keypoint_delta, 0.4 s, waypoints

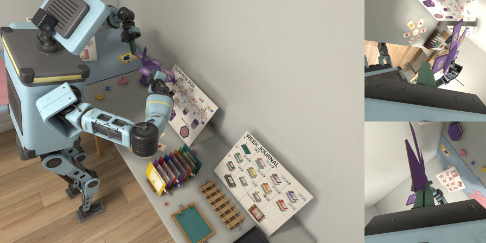R -35 862 1088, -23 18 96, -34 91 -25, 1. L -152 876 1258, 28 61 -74, 68 -67 -29, 0. Base. Camera 1267, 10 74 66, 99 -13 0

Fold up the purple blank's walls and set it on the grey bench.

R500500500499504499502496501 L540461482499499500499499500 B500500500
